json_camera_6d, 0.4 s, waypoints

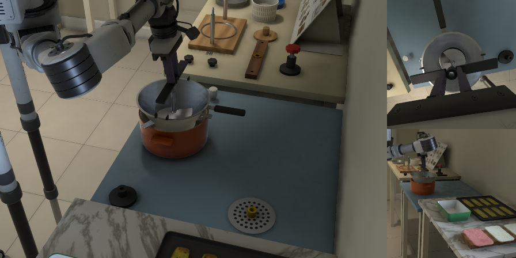R -55 -145 1286, 13 80 59, -28 60 -75, 26. Base. Camera 905, 0 -78 -62
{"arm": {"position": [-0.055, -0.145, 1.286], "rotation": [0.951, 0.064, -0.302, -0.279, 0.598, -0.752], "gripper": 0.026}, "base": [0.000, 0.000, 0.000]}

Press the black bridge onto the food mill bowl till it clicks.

{"arm": {"position": [-0.056, -0.126, 1.301], "rotation": [0.951, 0.064, -0.302, -0.279, 0.598, -0.752], "gripper": 0.000}, "base": [0.000, 0.000, 0.000]}
